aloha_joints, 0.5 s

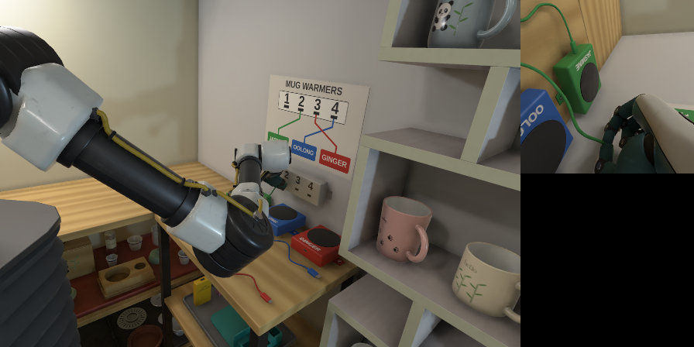R joints 12 50 93 43 -44 -51, 554 -540 117, 45 -55 -71, 77 64 0, 0, tips 19 37 105, 21 48 105, 6 43 66, -10 40 59, -21 40 54. Torso joints 297. Base. Camera -296 -460 472, 94 -2 -35, 1 -100 8
[0.212, 0.865, 1.617, 0.752, -0.772, -0.892, 0.00, 0.019, 0.037, 0.105, 0.021, 0.048, 0.105, 0.006, 0.043, 0.066, -0.010, 0.040, 0.059, -0.021, 0.040, 0.054, 0.297, 0.000, 0.000, 0.000]

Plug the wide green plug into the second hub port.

[0.223, 0.870, 1.599, 0.770, -0.771, -0.911, 0.00, 0.019, 0.043, 0.103, 0.021, 0.043, 0.103, 0.006, 0.045, 0.063, -0.011, 0.043, 0.056, -0.021, 0.041, 0.051, 0.297, 0.000, 0.000, 0.000]
